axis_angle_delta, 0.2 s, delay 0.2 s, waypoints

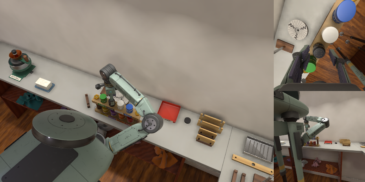R 528 156 204, 0 0 -100, -72 -70 0, 56. Base. Camera -24 -518 1405, 46 39 -80, 64 -77 -1

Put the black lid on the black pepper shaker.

position: 5.1 -6.2 4.0; rotation: -0.03 -1.00 -0.09 0.5
base: 0.0 0.0 0.0
